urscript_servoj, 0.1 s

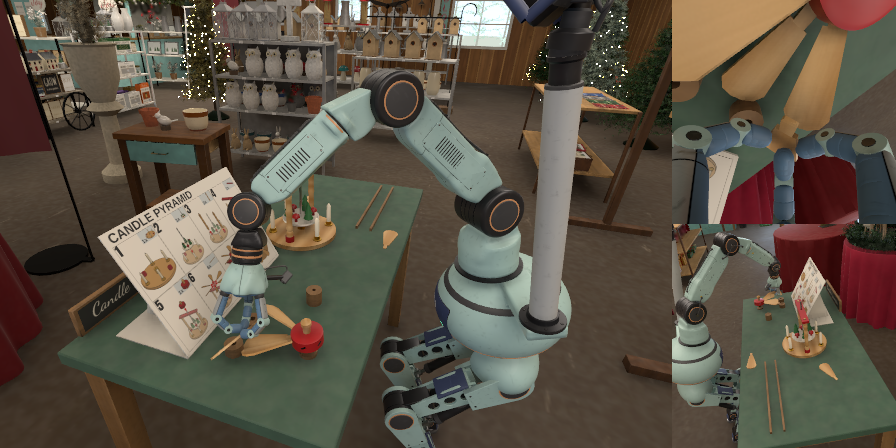R joints -21 30 90 25 40 -92, 501 289 70, 5 39 -92, -7 92 38, 14, tips 0 -21 133, 9 15 131, -6 3 126. Torso joints 139. Base. Camera 292 836 624, 4 -88 -47, -100 -6 2
servoj([-0.3653, 0.5264, 1.5780, 0.4408, 0.7028, -1.5993])
rq_move(229)
set_thumb([0.000, -0.021, 0.133])
set_index([0.009, 0.015, 0.131])
set_middle([-0.006, 0.003, 0.126])
set_torso([0.139])
set_base([0.000, 0.000, 0.0000])

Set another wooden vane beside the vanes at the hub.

servoj([-0.3268, 0.4823, 1.5572, 0.2916, 0.7318, -1.4603])
rq_move(211)
set_thumb([0.000, -0.028, 0.133])
set_index([0.018, 0.018, 0.131])
set_middle([-0.014, 0.008, 0.127])
set_base([0.000, 0.000, 0.0001])
